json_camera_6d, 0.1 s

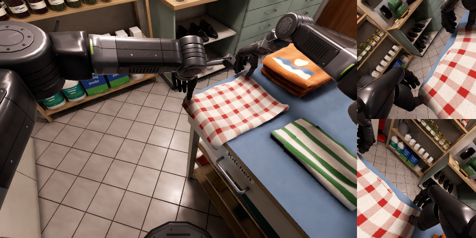R 256 -185 677, 4 65 76, -62 -59 53, 30, tips 15 24 125, 21 70 125, 4 70 125, -13 69 122, -28 71 109. L 35 -93 605, 1 66 75, 8 75 -66, 26, tips 15 -27 124, 21 -68 126, 4 -67 125, -13 -67 121, -28 -70 110. Base. Head 0 46. Camera 1306, 0 -62 -79
{"right": {"position": [0.256, -0.185, 0.677], "rotation": [-0.786, 0.488, -0.379, -0.617, -0.585, 0.526], "gripper": 0.030, "thumb": [0.015, 0.024, 0.125], "index": [0.021, 0.070, 0.125], "middle": [0.004, 0.070, 0.125], "ring": [-0.013, 0.069, 0.122], "little": [-0.028, 0.071, 0.109]}, "left": {"position": [0.035, -0.093, 0.605], "rotation": [0.997, -0.063, 0.047, 0.079, 0.751, -0.656], "gripper": 0.026, "thumb": [0.015, -0.027, 0.124], "index": [0.021, -0.068, 0.126], "middle": [0.004, -0.067, 0.125], "ring": [-0.013, -0.067, 0.121], "little": [-0.028, -0.070, 0.110]}, "base": [0.000, 0.000, 0.000], "head": [-0.001, 0.799]}

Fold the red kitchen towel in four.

{"right": {"position": [0.252, -0.190, 0.678], "rotation": [-0.786, 0.489, -0.378, -0.617, -0.586, 0.526], "gripper": 0.048, "thumb": [0.015, 0.018, 0.124], "index": [0.021, 0.076, 0.125], "middle": [0.004, 0.076, 0.125], "ring": [-0.013, 0.075, 0.122], "little": [-0.028, 0.078, 0.109]}, "left": {"position": [0.034, -0.099, 0.606], "rotation": [0.997, -0.064, 0.048, 0.079, 0.751, -0.655], "gripper": 0.046, "thumb": [0.015, -0.019, 0.124], "index": [0.021, -0.075, 0.126], "middle": [0.004, -0.074, 0.125], "ring": [-0.013, -0.073, 0.122], "little": [-0.028, -0.076, 0.110]}, "base": [0.000, 0.000, 0.000], "head": [-0.001, 0.799]}
